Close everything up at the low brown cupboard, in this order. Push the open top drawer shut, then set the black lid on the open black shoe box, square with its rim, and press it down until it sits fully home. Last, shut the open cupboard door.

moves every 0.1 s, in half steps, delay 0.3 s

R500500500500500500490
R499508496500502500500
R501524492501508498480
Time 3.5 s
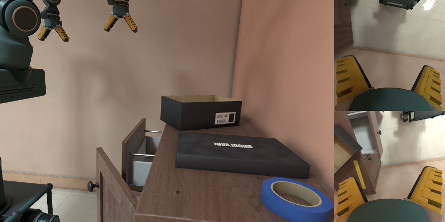C512 R447468498500600500400500508087e417386426 L357479526500600500400500508087e302391476

R502546482501516496500
R502570471501524496471
R502586465504530495500
R501594462505532493488
R500598460503532492500
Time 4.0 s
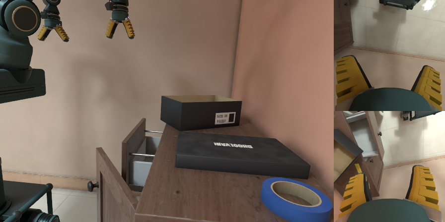C512 R447476495502600500401502517063e417386426 L357479526500600500400500508087e302391476

R501596460503532492488
R503596461505532493500
R503596461505532493488
R501590462503532492500
R499580466502528494500
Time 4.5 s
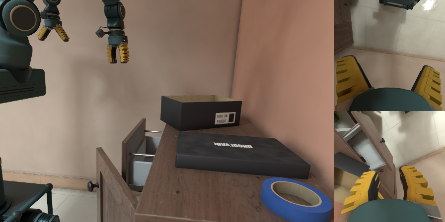C512 R447502484508600502411507546038e421388432 L357479526500600500400500508087e302391476

R499570472504524495488
R501552479503518497500
R497536484501512498500
R495532485500510500500e456522595
R499522491501510498500e434528608
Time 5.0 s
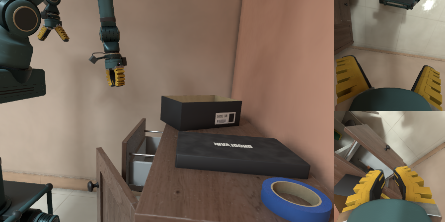C512 R447525475514599502426509567018e427395450 L357479526500600500400500508087e302391476

R506518494501510496500
R505520491501508496500
R504524489501508496500
R502540484501514496490e487556566
R501570473502524494500e502592584
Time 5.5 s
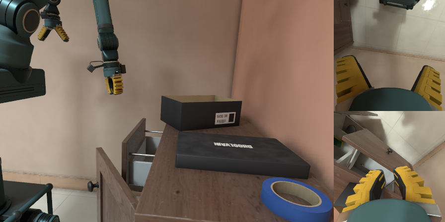C512 R447532472515599502433509574018e416402474 L357479526500600500400500508087e302391476

R503592463503530492482e506626596
R503598461503532492500e510640584
R504594465505532493500e511636564
R504592472506532489500e509630546
R506590483507532486500e501622534
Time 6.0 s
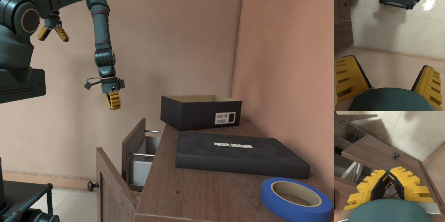C512 R448550465520598500450511586000e414424495 L357479526500600500400500508087e302391476

R509586493510530484500e492614527
R510582497510530483500
R511580500511530481500
R511582500511530481500
R513578498509528480500e476594502
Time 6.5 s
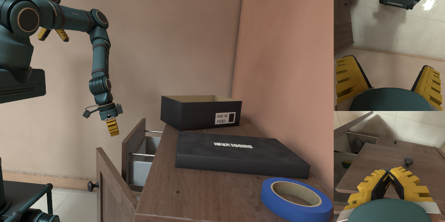C512 R450572460530595499476509597000e415459508 L357479526500600500400500508087e302391476

R524568498508524477500e468588501
R539550499505516474500
R556532497501508475500
R573518497500502477500
R587508493499500480500e510542484
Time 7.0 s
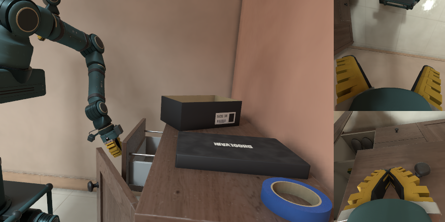C512 R455595459549587496505501600000e410485509 L357479526500600500400500508087e302391476

R600504493499500485500
R603502492500500489500
R598500493500500489500
R589498494500500489500
R574498495499500491500
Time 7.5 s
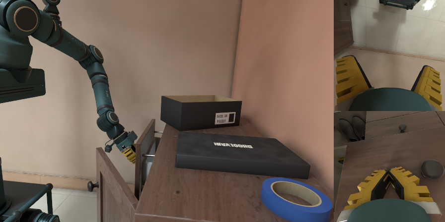C512 R476599457564577495508500600000e410498506 L357479526500600500400500508087e302391476

R554498496500500494500e518514485
R537496498500500494500e507512492
R522496499e504508495
Re505500498
hold
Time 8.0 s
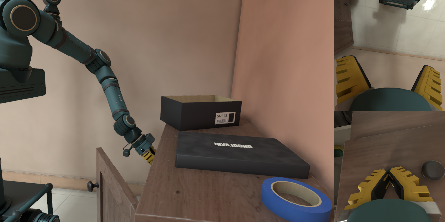C512 R494599456569572494508500600000e420502500 L357479526500600500400500508087e302391476

hold
R508496501
R513496500
R517496500
R520496499
R519496500
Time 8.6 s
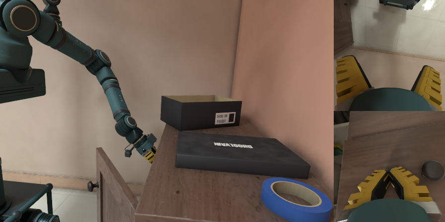C512 R496599456570571494508500600000e421503499 L357479526500600500400500508087e302391476

R517496500
R517496500
R520496499
R524496498
R500498500
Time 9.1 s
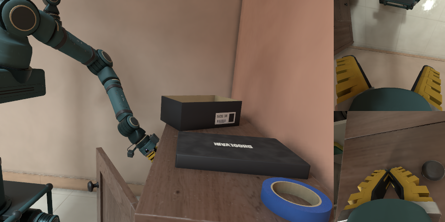C512 R499599456570571494508500600000e423503498 L357479526500600500400500508087e302391476

hold
hold
hold
hold
hold
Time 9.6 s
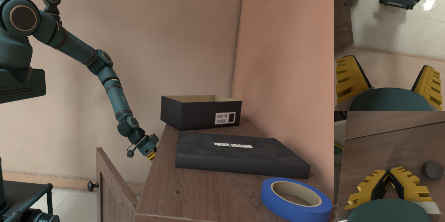C512 R498600456570571494508500600000e423503498 L357479526500600500400500508087e302391476

R489490502
R473480503
R457466502496496501500
R453450496490494503500
R464430487483488505500e471452528
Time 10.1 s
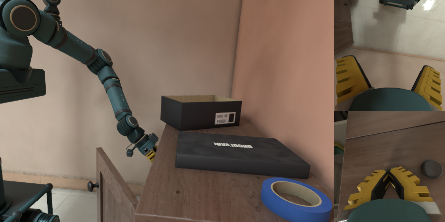C512 R497598456570571494508500600000e422502499 L357479526500600500400500508087e302391476

R480414480479484505500e481444523
R492406474474482508500e493434519
R499402472471480509500e500432513
R502400471471478509500
R502398471470480506500
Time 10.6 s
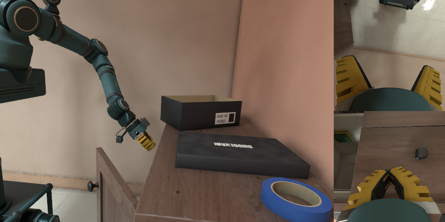C512 R488583454569572493499511599000e415491506 L357479526500600500400500508087e302391476

R508408467470480506500
R515420463471480509500e512450496 Le500500500
R533444450473482511500e533472486 Le500500500
R549462439473482511500
R562480429473482511500
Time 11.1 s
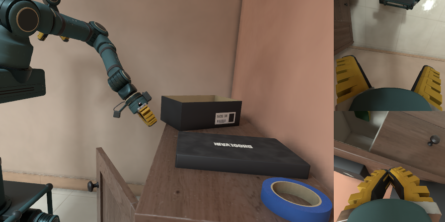C512 R489554444565574485476539589000e415472509 L357479526500600500400500508087e302391476

R567492426474484514500
R570496423474484514500e573520456
R570494423474482514500e568530452
R569494421472482513500
R567496424474484512500
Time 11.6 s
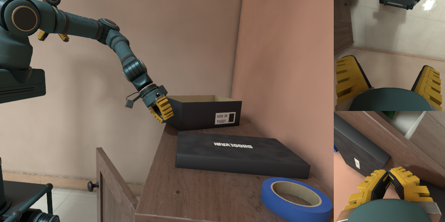C512 R504546426559577476457555571000e430469501 L357479526500600500400500508087e302391476

R565500432477486511500
R564502440480488510500e549528447
R555508460487492508500
R543514479492496504500
R531514492
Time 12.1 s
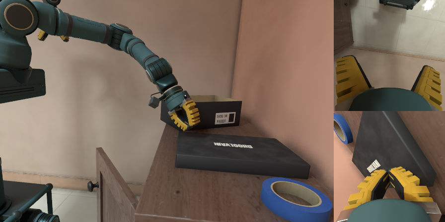C512 R522546406554577466440563549000e448476486 L357479526500600500400500508087e302391476

R518512498
R508506501
hold
hold
hold
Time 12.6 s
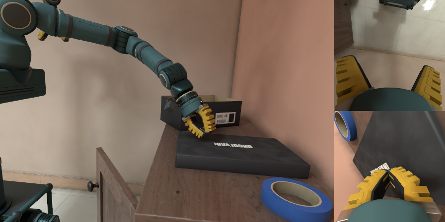C512 R532549401553577464437564544000e455479478 L357479526500600500400500508087e302391476

R500502500500498500500
R500506500
R500508500
R502510501
R500512500
R500512500
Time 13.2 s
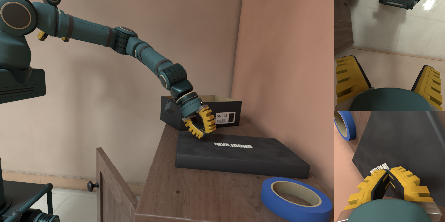C512 R531549401553577464436564543000e455480478 L357479526500600500400500508087e302391476

R500510500
R500500500
hold
hold
hold
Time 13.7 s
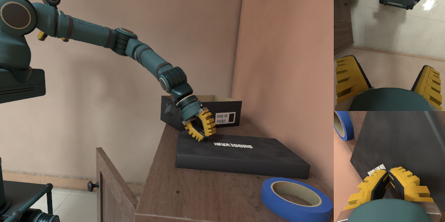C512 R532551401553577464437564543000e455481478 L357479526500600500400500508087e302391476

hold
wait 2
R498502499
R492504499
R481504500
R471504503
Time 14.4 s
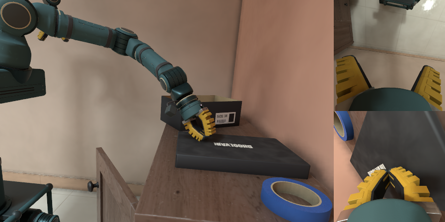C512 R532551401553577464436564543000e455481478 L357479526500600500400500508087e302391476

R460504505
R454504505
R449504505
R447504505
R449504505
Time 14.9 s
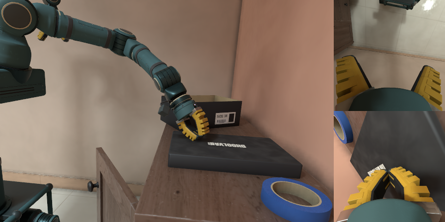C512 R526551401553577464437564543000e452482481 L357479526500600500400500508087e302391476

R450504503
R454504503
R463504504
R473504503
R483504500
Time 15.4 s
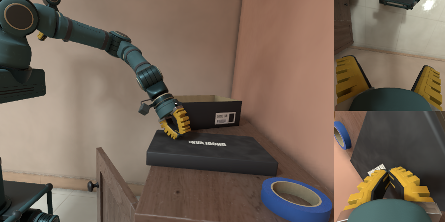C512 R512551403553577464437564543000e446483488 L357479526500600500400500508087e302391476

hold
hold
hold
R497490503
R492478510498502499510
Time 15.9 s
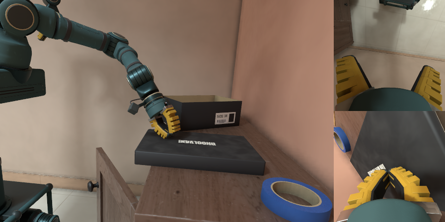C512 R506551403553577464437564543000e443484490 L357479526500600500400500508087e302391476

R484468522496504494509
R474464531491506490514
R467472544486508485500
R463484550481512481509e403524557
R460492554478514477500e392532553
